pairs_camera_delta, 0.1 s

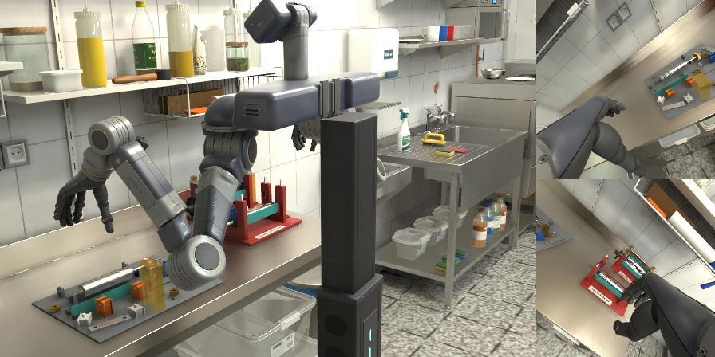R 130 -110 1971, 3 97 25, -83 -12 55, 39, tips 15 20 125, 21 74 125, 4 75 126, -12 74 122, -28 76 109. L -386 98 1239, 3 97 25, 83 12 -55, 96, tips 15 12 123, 21 -106 124, 4 -106 125, -13 -107 122, -28 -104 102. Base. Camera 768, -3 -97 -26

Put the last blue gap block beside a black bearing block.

R: position x=+0 y=+0 z=-1 rotation rx=+0.1 ry=+0.0 rz=-0.1 grip=+1 thumb thumb_x=+0 thumb_y=+0 thumb_z=+0 index index_x=+0 index_y=+0 index_z=+0 middle middle_x=+0 middle_y=+0 middle_z=+0 ring ring_x=+0 ring_y=+0 ring_z=+0 little little_x=+0 little_y=+0 little_z=+0 | L: position x=+0 y=+1 z=-1 rotation rx=+0.1 ry=-0.1 rz=-0.1 | base forward=-8 left=-47 turn_left=-3.7
